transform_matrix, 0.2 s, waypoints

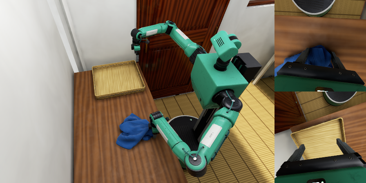R 546 -432 1085, 0 0 -100, 0 100 0, 110. L 489 170 818, 0 -2 -100, 1 100 -2, 74. Base. Camera 693 741 1944, -9 -66 -75, -99 12 1
right matrix: -1.000 0.000 -0.002 0.546 0.000 1.000 0.002 -0.432 0.002 0.002 -1.000 1.085; gripper: 0.110
left matrix: -1.000 0.007 0.005 0.489 0.007 1.000 -0.016 0.170 -0.005 -0.016 -1.000 0.818; gripper: 0.074
base: 0.000 0.000 0.000

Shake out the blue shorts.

right matrix: -1.000 0.000 -0.001 0.546 0.000 1.000 0.001 -0.431 0.001 0.001 -1.000 1.085
left matrix: -1.000 0.005 -0.002 0.488 0.005 1.000 0.002 0.172 0.002 0.002 -1.000 0.814; gripper: 0.071
